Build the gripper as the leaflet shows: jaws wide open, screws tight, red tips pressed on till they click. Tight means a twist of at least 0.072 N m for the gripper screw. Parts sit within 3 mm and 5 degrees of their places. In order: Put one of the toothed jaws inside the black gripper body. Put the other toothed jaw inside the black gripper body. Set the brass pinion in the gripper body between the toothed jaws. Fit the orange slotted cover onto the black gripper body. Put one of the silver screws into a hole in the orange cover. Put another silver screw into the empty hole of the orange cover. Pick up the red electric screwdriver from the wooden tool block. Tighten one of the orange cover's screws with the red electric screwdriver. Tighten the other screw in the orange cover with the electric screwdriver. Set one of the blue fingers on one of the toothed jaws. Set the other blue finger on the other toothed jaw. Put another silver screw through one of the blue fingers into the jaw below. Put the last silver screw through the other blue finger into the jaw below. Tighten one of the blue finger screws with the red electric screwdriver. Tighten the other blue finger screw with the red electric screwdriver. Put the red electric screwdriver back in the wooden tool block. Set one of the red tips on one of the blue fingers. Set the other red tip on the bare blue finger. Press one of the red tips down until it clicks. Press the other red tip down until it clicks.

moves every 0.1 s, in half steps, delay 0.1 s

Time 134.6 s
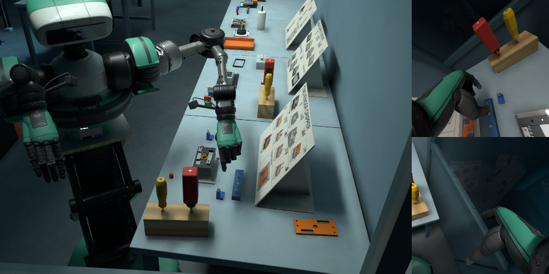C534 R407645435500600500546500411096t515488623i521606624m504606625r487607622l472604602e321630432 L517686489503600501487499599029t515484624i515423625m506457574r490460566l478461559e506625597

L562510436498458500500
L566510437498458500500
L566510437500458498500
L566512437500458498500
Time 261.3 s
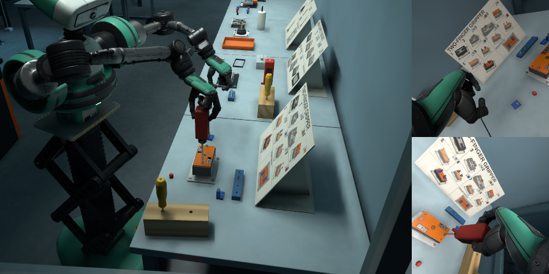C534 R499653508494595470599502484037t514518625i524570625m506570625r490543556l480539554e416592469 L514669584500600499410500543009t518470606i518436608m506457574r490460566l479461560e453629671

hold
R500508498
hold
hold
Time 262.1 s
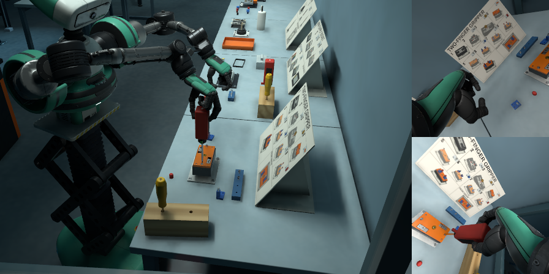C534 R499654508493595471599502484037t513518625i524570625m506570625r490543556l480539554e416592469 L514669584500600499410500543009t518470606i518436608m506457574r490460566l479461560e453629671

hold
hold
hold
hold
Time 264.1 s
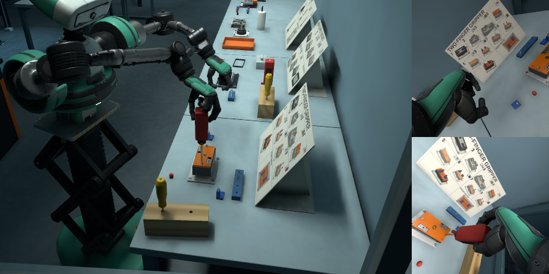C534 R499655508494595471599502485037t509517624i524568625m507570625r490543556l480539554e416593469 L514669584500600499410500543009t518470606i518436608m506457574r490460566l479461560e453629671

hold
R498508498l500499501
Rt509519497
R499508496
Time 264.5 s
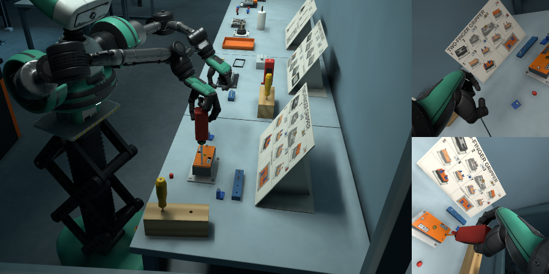C534 R499655508494595471599502486036t507517624i524567625m507570625r490543556l479538554e416593469 L514669584500600499410500543009t518470606i518436608m506457574r490460566l479461560e453629671

hold
hold
Rt510519497i499496499
R501508496
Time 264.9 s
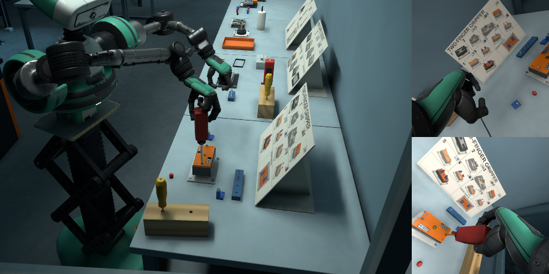C534 R499655508494596471599502486036t507517624i524566625m507570624r490543556l479537554e416593468 L514669584500600499410500543009t518470606i518436608m506457574r490460566l479461560e453629671

hold
hold
R499508496
hold
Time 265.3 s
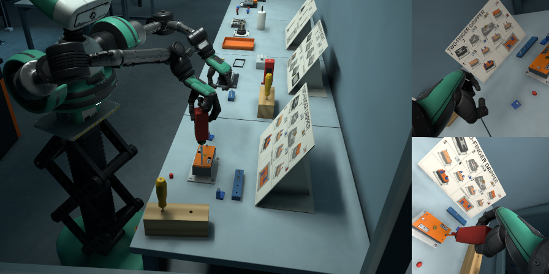C534 R499655508495596471599501487036t505517624i523566624m508570624r490543556l479537554e416593468 L514669584500600499410500543009t518470606i518436608m506457574r490460566l479461560e453629671

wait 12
R498506498
R498502498
R498496498
R498492498
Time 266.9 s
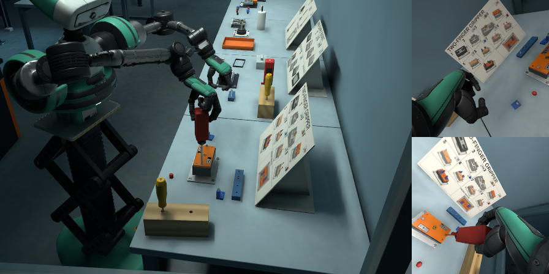C534 R499655508494596471599502486036t505517624i523566624m508570624r490543556l479538554e416593468 L514669584500600499410500543009t518470606i518436608m506457574r490460566l479461560e453629671

R498488498
R498488498
hold
hold
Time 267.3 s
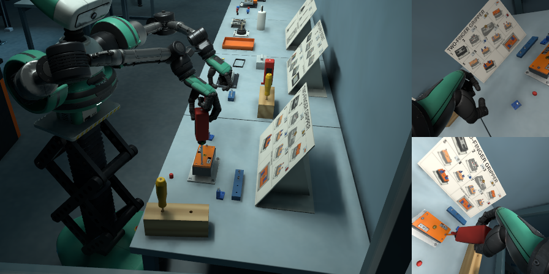C534 R499654508494596471599502487037t507517624i524567625m508571625r490543556l479538554e416593468 L514669584500600499410500543009t518470606i518436608m506457574r490460566l479461560e453629671

R498490500498498502500
R498490502498492500500
R498490502500486500500
R498492502500482502500
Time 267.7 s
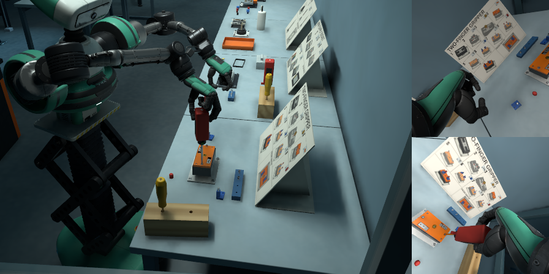C534 R499654508496595470600502491037t508517624i524568625m508571625r490543556l479537554e415593467 L514669584500600499410500543009t518470606i518436608m506457574r490460566l479461560e453629671

R497492504500478502500
R497492504500478500500
R497492504500476500500
R497494504500476500500
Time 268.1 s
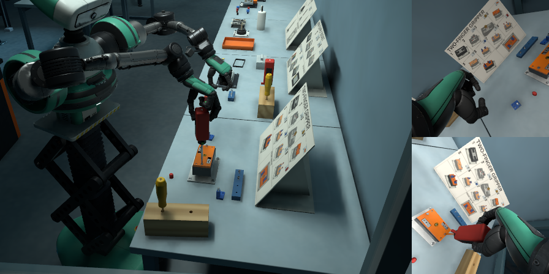C534 R499654508500595470600503508037t513518625i523569625m507571626r490543556l479537554e413594464 L514669584500600499410500543009t518470606i518436608m506457574r490460566l479461560e453629671

R497492504500476500500t502518497
R496494501500478500500i499492498e488504486
R498496502502480500500t500517497
R498496502500484500500t499517497
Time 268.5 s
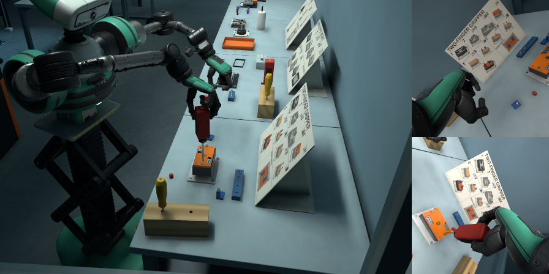C534 R499653508505595470597503524037t515518625i523570625m507570626r490543556l479537554e411595461 L514669584500600499410500543009t518470606i518436608m506457574r490460566l479461560e453629671

hold
hold
hold
hold
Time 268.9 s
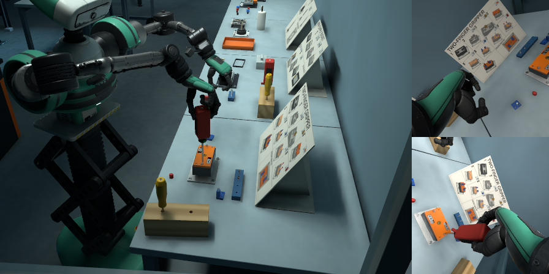C534 R499653509507595470596502529037t514518625i523570625m507570626r490543556l479538554e410596460 L514669584500600499410500543009t518470606i518436608m506457574r490460566l479461560e453629671

R499482504502502500500 L497476508
R500470512500506500500 L494450515
R505468535500516500500 L493422523
R508480558500528500500 L490406529502500500500
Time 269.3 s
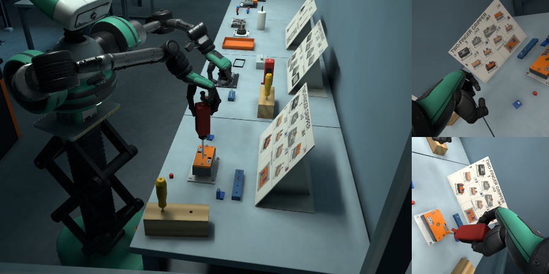C534 R499649510506595470596503526037t514518625i523570625m507570626r490543556l479537554e410595460 L514663586500600499410500543009t518470606i518436608m506457574r490460566l479461560e452628672

R512484572500534500500e545470577 L491398533
R511486574498536500500 L491398535
R511486574498536500500 L491404537500500500500
R510486570500534500500 L488414543
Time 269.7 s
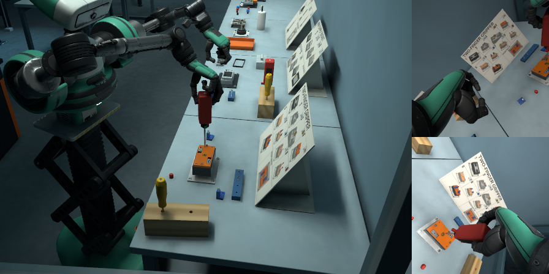C534 R502646524498595470600503503037t514518625i523570625m507571626r490543556l479537554e418590474 L512642593500600500409500542009t518470606i518436608m506457574r490460566l479461560e451625672

R508498556500528500500 L481442560
R505508537500518498500 L476468579e424474535
R501508518498510498500 L474488595
R499502506 L472500597
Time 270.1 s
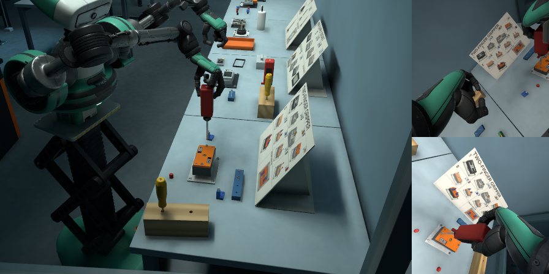C534 R503647535493595471599503486037t514518625i523570625m507570626r490543556l479537554e425589488 L508632606500600500409500542009t518470606i518436608m506457574r490460566l479461560e443622676

R498498500500500500500 L476520579502500500500
L484544556
L494570529
L498586512
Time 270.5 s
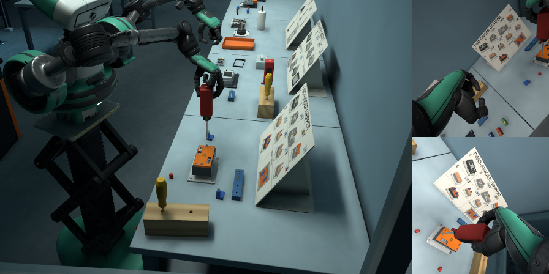C534 R503647535493595471599502485037t514518625i523570625m507570626r490543556l479537554e425589489 L504638621500600500409500542009t518471606i518436608m506457574r490460566l479461560e422618682

L500574502500498500500
L500550500
L498524500
hold
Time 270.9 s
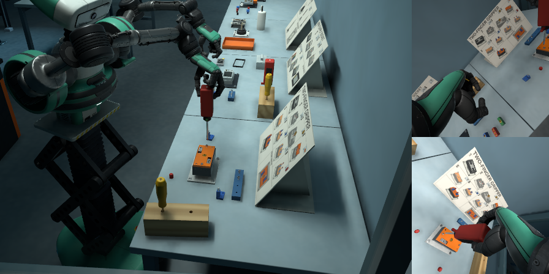C534 R503647535493595471599503485037t514518625i523570625m507570626r490543556l479537554e425589489 L504651622500600500409500542009t518470606i518436608m506457574r490460566l479461560e415616682

hold
hold
R500502500500500502500
R502506500
R502512502499500504500
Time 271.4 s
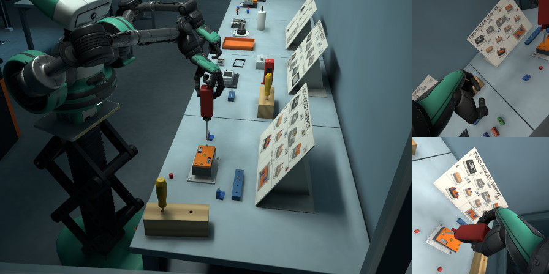C534 R503647535493595471599503485037t514518625i523570625m507570626r490543556l479537554e425589489 L504652622500600500409500542009t518470606i518436608m506457574r490460566l479461560e415616682

R502514502
R502512502499500504500
R502506500
R500502500
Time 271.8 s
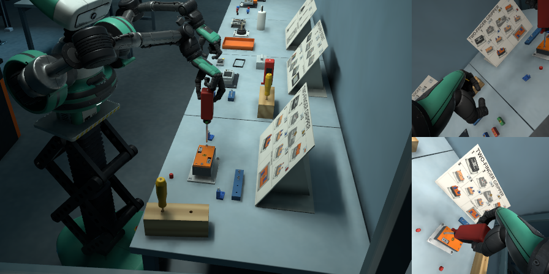C534 R504650535490595470599505485037t514518625i523570625m507570626r490543556l479537554e427591490 L504652622500600500409500542009t518470606i518436608m506457574r490460566l479461560e415616682

hold
R498498500
hold
hold
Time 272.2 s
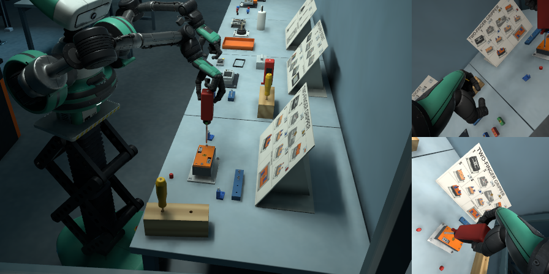C534 R504651535490595470599506485037t514518625i523570625m507571626r490543556l479537554e427591491 L504652622500600500409500542009t518470606i518436608m506457574r490460566l479461560e415616682

hold
hold
R498500500498500500500
R498504500
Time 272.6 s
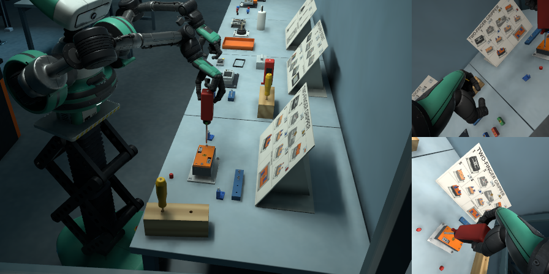C534 R504651535490595470599506485037t514518625i523570625m507571626r490543556l479537554e427591490 L504652622500600500409500542009t518470606i518436608m506457574r490460566l479461560e415616682

R500506500
R500506500
R500504500
R498504500
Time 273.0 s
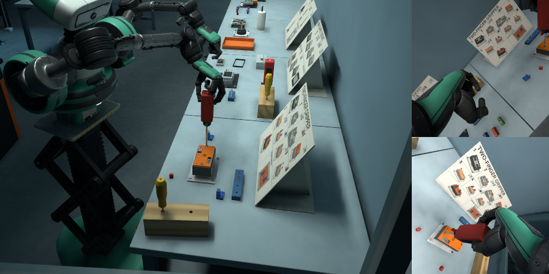C534 R504653535490595469599505485037t514518625i523570625m507570626r490543556l479537554e427591491 L504652622500600500409500542009t518470606i518436608m506457574r490460566l479461560e415616682

R498502500
R498502500
hold
R500502500
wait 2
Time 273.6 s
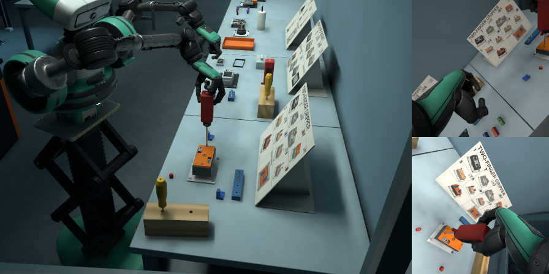C534 R504653535490595469599505485037t514518625i523570625m507570625r490543556l479537554e427592491 L504652622500600500409500542009t518470606i518436608m506457574r490460566l479461560e415616682

R500504500
R500506500
hold
R498508500
hold
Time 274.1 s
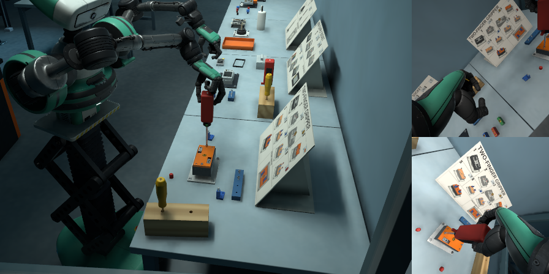C534 R504653535490595469599505485037t513518625i523569625m507570625r490543556l479537554e427592491 L504652622500600500409500542009t518470606i518436608m506457574r490460566l479461560e415616682

hold
hold
hold
hold
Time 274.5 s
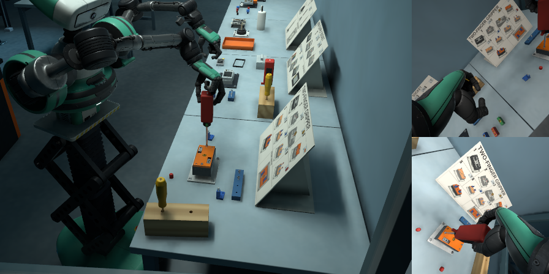C534 R503653535491595469599505485037t512518624i523569625m507570625r490543556l479537554e427592491 L504652622500600500409500542009t518470606i518436608m506457574r490460566l479461560e415616682

R500508500
R500510500
hold
hold
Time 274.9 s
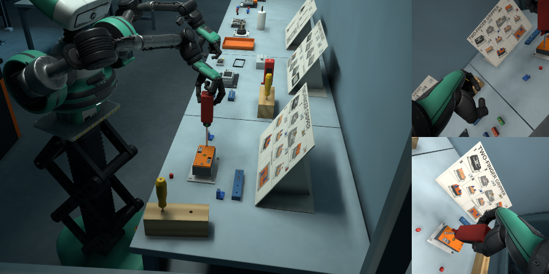C534 R504654535491595469599505485037t512518624i523569625m507570625r490543556l479537554e427592491 L504652622500600500409500542009t518470606i518436608m506457574r490460566l479461560e415616682

hold
hold
hold
hold
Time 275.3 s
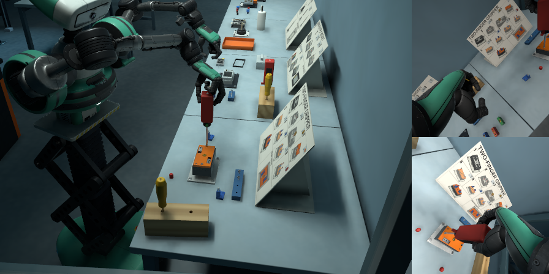C534 R504654535491595469599505485037t512518624i523569625m507570625r490543556l479537554e427592491 L504652622500600500409500542009t518470606i518436608m506457574r490460566l479461560e415616682

hold
hold
hold
hold
